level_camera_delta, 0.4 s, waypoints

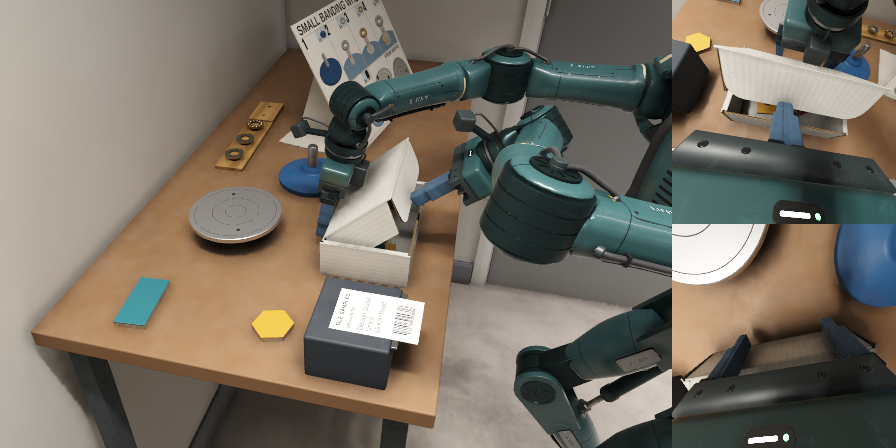R -3 573 821, -17 98 5, 23 -1 97, 100. L 139 495 751, -75 64 18, 24 1 97, 0. Base. Camera 609, 1 59 81, 100 -1 0

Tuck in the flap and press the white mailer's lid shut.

R498501499502499510501 L499508501500500498500 B500500500
